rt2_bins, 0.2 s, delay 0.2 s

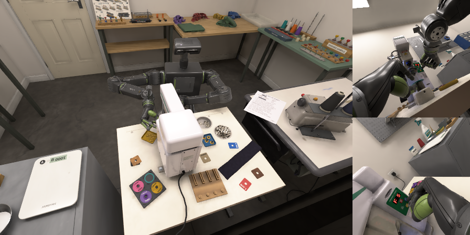R 614 -213 899, 75 64 -18, 65 -76 0, 0, tips 21 44 80, 18 48 125, 6 44 74, -10 40 66, -22 39 60. L 469 -130 822, 91 -35 -22, -20 8 -98, 4, tips 15 -33 124, 16 -61 126, 6 -44 74, -10 -40 66, -22 -39 60. Base. Camera 1119 -191 1515, -67 10 -73, 10 99 4

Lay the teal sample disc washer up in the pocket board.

0 128 128 128 128 128 128 255 128 128 128 128 128 128 128 128 128 128 128 128 128 128 128 130 127 128 128 128 128 244 128 128 128 128 128 128 128 128 128 128 128 128 128 128 128 128 128 128
